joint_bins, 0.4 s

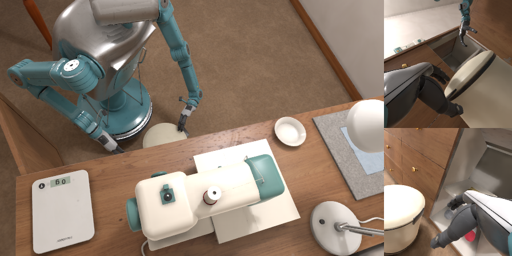R joints -44 9 13 139 15 -25 30, 297 -285 495, 19 28 -94, 90 -42 6, 89, tips 15 -5 125, 21 99 125, 4 99 125. L joints 47 13 -61 30 -20 68 29, 475 24 361, 19 -75 -63, -8 63 -77, 70, tips 15 -4 125, 21 -89 125, 4 -89 125. Torso joints 22. Camera 722 -556 1653, -13 42 -90, 87 48 10

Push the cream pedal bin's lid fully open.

128 128 128 128 128 128 128 238 128 128 128 128 128 128 128 128 128 134 125 126 139 126 114 139 187 128 128 128 128 128 128 128 128 128 128
